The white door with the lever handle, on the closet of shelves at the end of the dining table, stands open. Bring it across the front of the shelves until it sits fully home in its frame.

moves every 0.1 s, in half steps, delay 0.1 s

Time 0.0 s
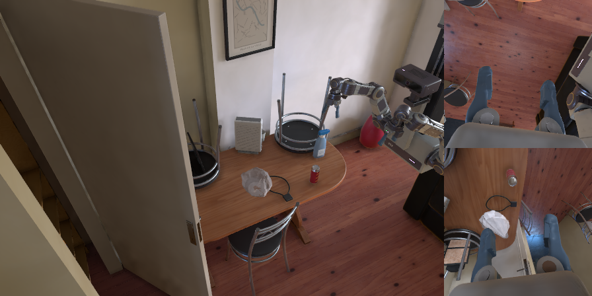C542 R642801637488596475571491430072e704773652 L691788559491599507592506538072e754771547

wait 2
L500496500
Re498492505 L500492500e500492500
R500502500e493488510 L500486500e500484500
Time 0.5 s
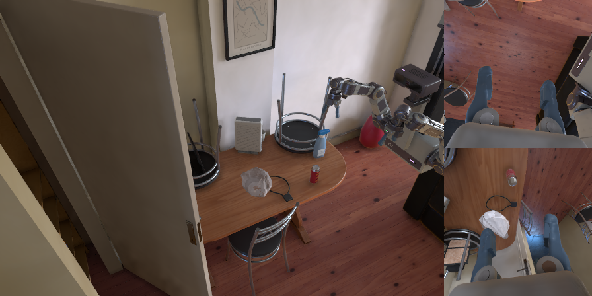C542 R642801637488596475571491430072e704773652 L691788559491599507592506538072e754771547

Re491482516 L500480500e502478501
Re490478528 L500476500e500474500
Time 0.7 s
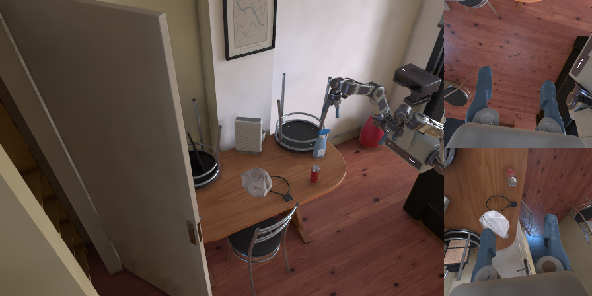C542 R642801637487596475570491430072e703772653 L691788559491599507592506538072e754770547

Re490472546 L500470500e500470500
Re491468560 L500466500e500464500
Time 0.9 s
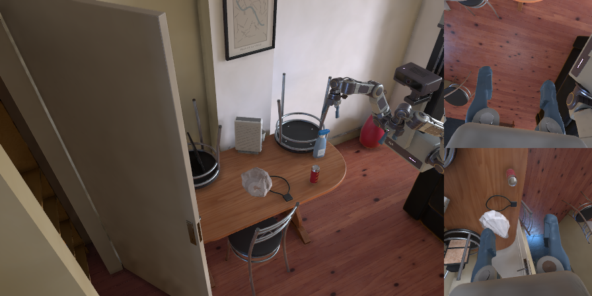C542 R642801637487596475570491430072e703771654 L691786559491599507592506538072e754769547

Re489466569 L500460500e500460500
Re487468573 L500456500e500456500
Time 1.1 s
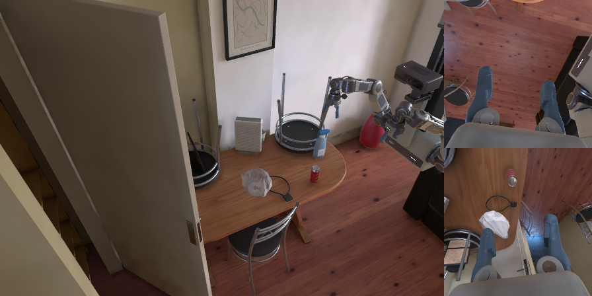C542 R642801637488596475570491430072e702768658 L691783559491599507592506538072e754766547

Re484470571 L500452500e500452500
Re480470570 L500450500e500448500
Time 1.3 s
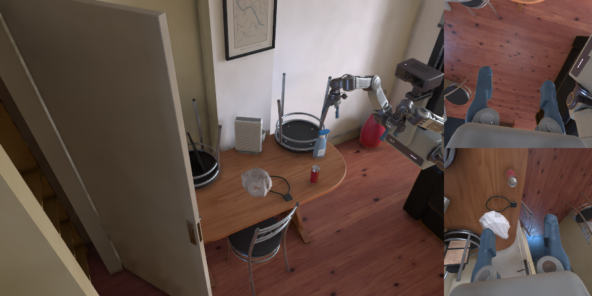C542 R642801637488596476570491430072e701766664 L691780559491599507592506538072e754763547

Re480472565 L500446500e500444500
R500500500e480472561 L500442500e500442500
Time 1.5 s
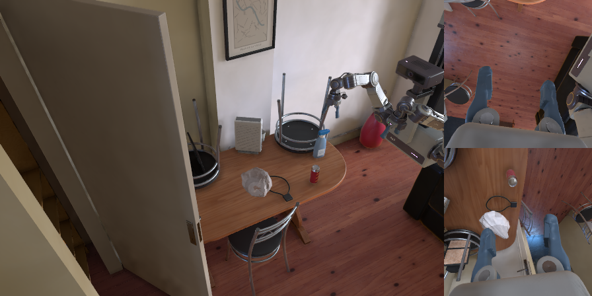C542 R642801637488596476570491430072e699764669 L691776559491599507592506538072e754759547

Re480472555 L500440500e499442502
Re483472549 L500438500e497442501
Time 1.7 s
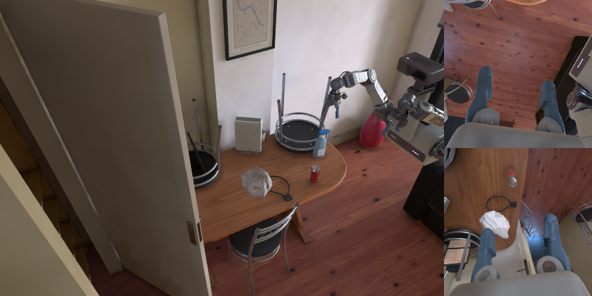C542 R642801637488596476571491430072e698761674 L691772559491599507592506538072e754755547

Re483472543 L500438500e497442501
Re483472538 L500436500e497444501
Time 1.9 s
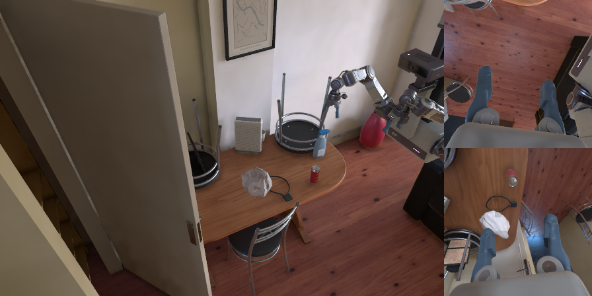C542 R642801637488596476571491430072e696759678 L691767559491599507592506538072e754750547

Re485472535 L500436500e496444500
Re484472532 L500438500e497444501
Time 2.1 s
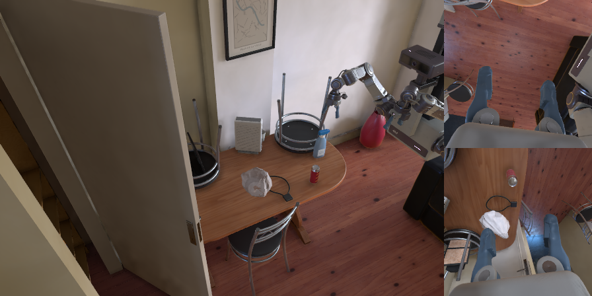C542 R642801637488596476570491430072e695757681 L691762559491599507592506538072e754746547

Re485472528 L500440500e497444501
Re486472527 L500444500e500444500
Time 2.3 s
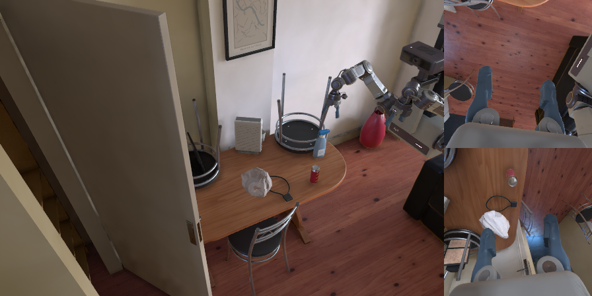C542 R642801637488596476571491430072e694755684 L691757559491599507592506538072e753741547

R500498500e486470522 L500444500e500444500
Re486470522 L500444500e500444500
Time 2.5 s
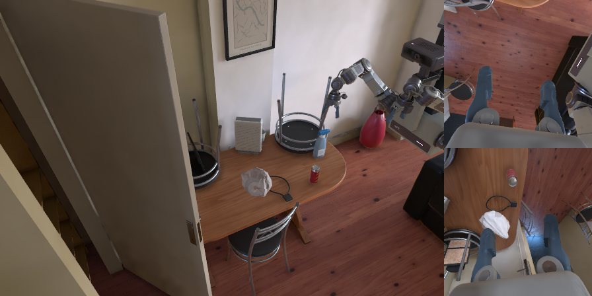C542 R642801637488596476571491430072e693753686 L691752559491599507592505538072e753737547

Re487470520 L500444500e500442500
Re487470518 L500446500e502442501
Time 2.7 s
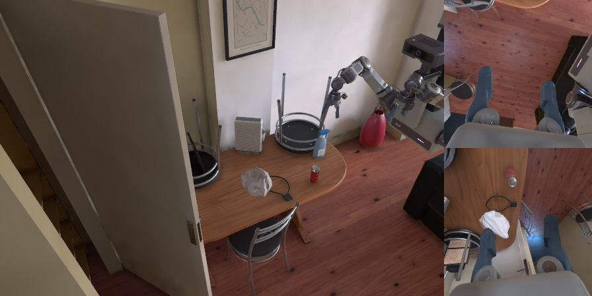C542 R642801637488596476571491430072e692750687 L691748559491599507592506538072e753733547

Re488470517 L500450500e503442499
Re489468515 L500454500e504442500
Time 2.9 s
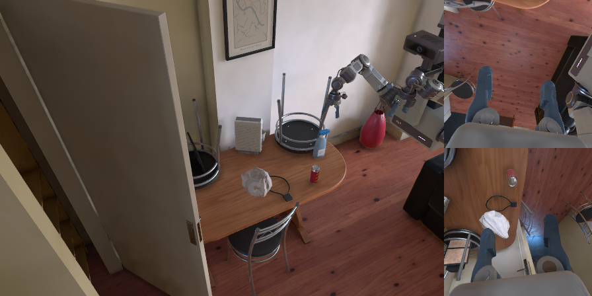C542 R642801637488596475571491430072e691748689 L691744559491599507592506538072e753728547

Re488470512 L500458500e504444500
R500498500e491474511 L500462500e504452500
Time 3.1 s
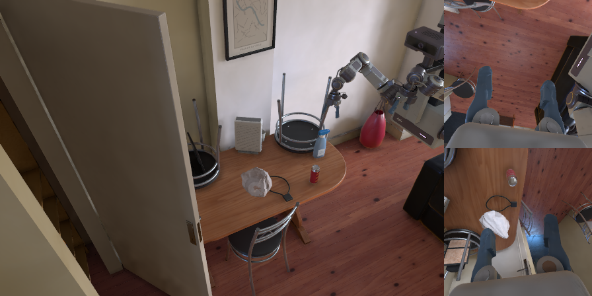C542 R642801637488596475571491430072e690746690 L691740559491599507592506538072e754724547

Re492480508 L500466500e502462501
Re495484507 L500470500e500470500
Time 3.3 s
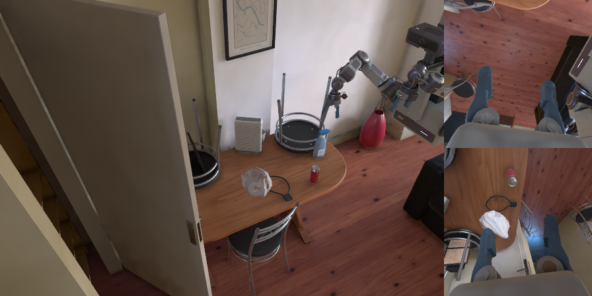C542 R642801637488596475571491430072e689743691 L691737559491599507592505538072e754720547

L500476500e500478500
R500498500 L500482500e500482500
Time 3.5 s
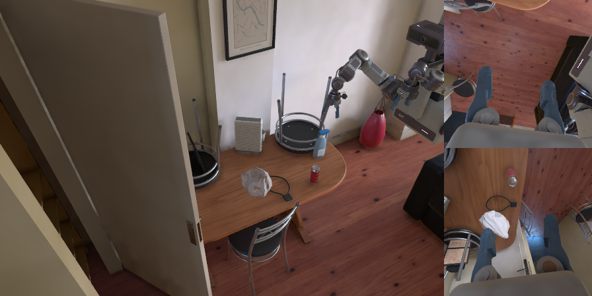C542 R642801637488596475570491430072e688742691 L691735559491599507592506538072e754717547

L500488500
hold
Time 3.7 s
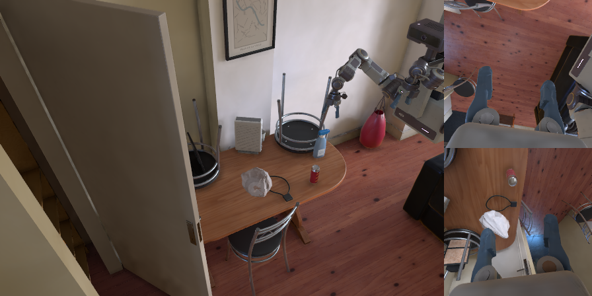C542 R642801637488596475571491430072e688741692 L691733559491599507592506538072e754716547

hold
hold
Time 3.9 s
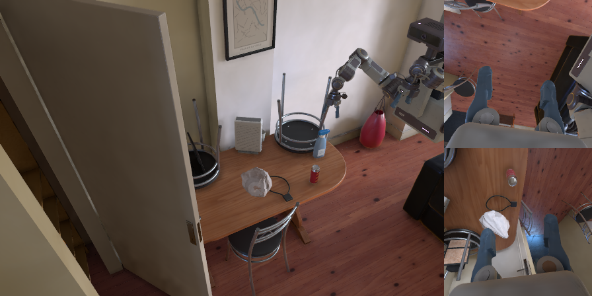C542 R642801637488596475571491430072e688741692 L691732559491599507592506538072e754715547

hold
Re509484495
Re521462487
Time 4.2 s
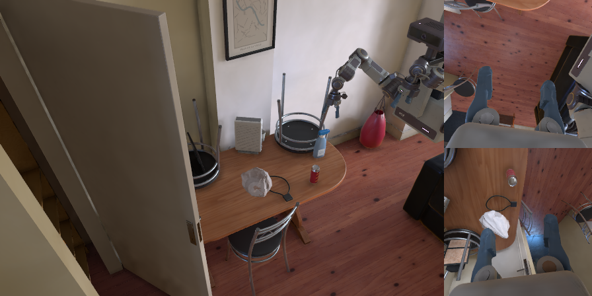C542 R642801637488596475571491430072e688741692 L691732559491599507592506538072e754715547

Re532444477
Re541434468
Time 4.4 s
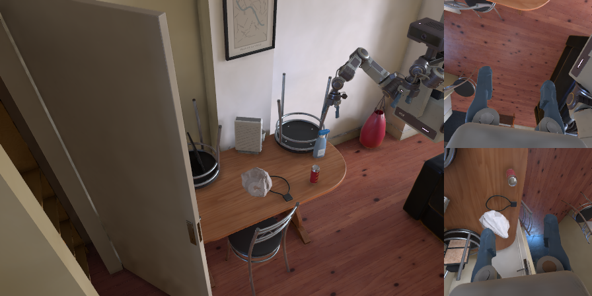C542 R642801636488596475571491430072e689739691 L691732559491599507592506538072e754715547

Re545432459
Re544432450
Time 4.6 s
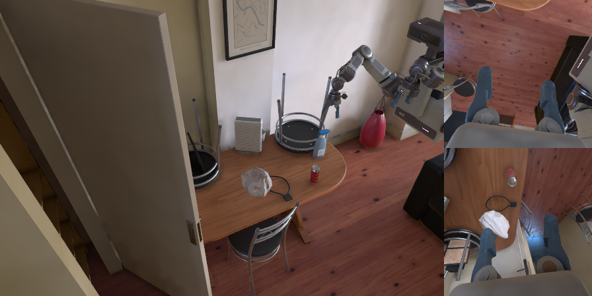C542 R642801636488596476571491430072e691734689 L691732559491599507592506538072e754715547

Re544436441
Re541440433
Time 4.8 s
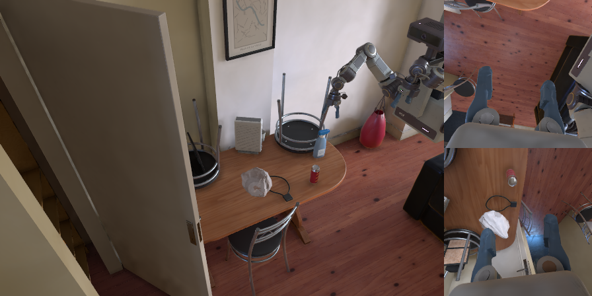C542 R642801636488596476571491430072e695729685 L691732559491599507592506538072e754715547

Re537448427
Re531456420
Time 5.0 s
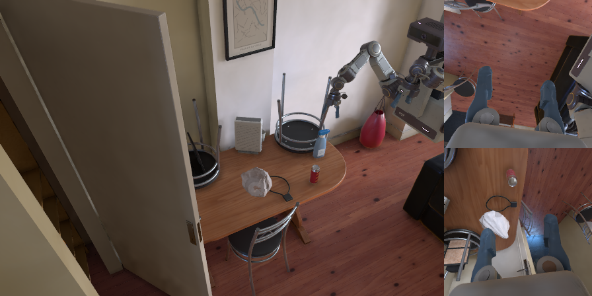C542 R642801636488596476570491430072e698724680 L691732559491599507592506538072e754715547

Re527464414
Re523474409
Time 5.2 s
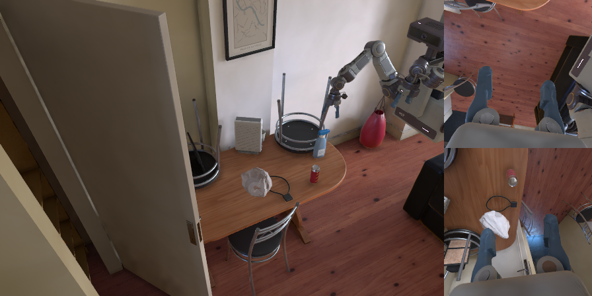C542 R642801637488596476570491430072e701720674 L691732559491599507592506538072e754715547

Re516482404
Re511492402
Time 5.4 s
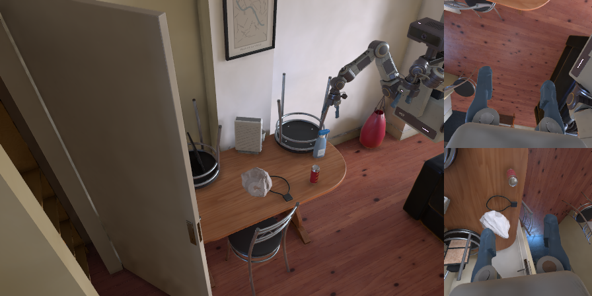C542 R642801637488596476570491429072e702718667 L691732559491599507592506538072e754715547

Re503502400
R501500498502480505460e498510407
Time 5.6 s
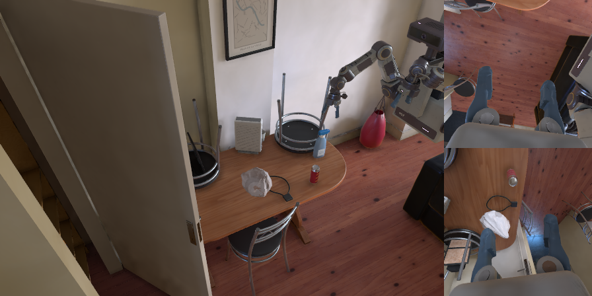C542 R642801637487596476570491429072e704716660 L691732559491599507592506538072e754715547

R501500498506438516460e494514421
R501500498513396525460
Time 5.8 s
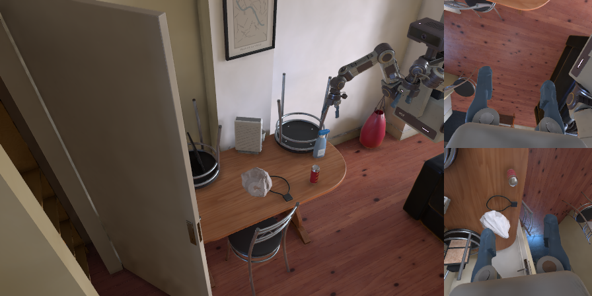C542 R642801637487596476571492430072e704717652 L691732559491599507592506538072e754715547

R501498498516368533500
R501500498519356537460
